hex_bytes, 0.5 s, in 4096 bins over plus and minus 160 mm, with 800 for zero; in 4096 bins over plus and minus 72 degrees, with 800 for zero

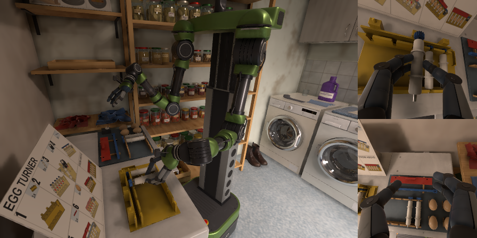R -363 280 920, -60 71 -37, -53 0 85, 65, tips 0 -42 145, 12 40 147, -12 40 147. L -104 458 532, -69 72 -10, -39 -25 89, 16, tips 0 18 145, 12 -16 146, -12 -16 147. Base. Camera 1388, 1 37 93, 100 -2 0

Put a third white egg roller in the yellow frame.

8008008008008008007B88008008008008008008008008007E97FC82180781E7FDFC6800800800800800800800800800800800800
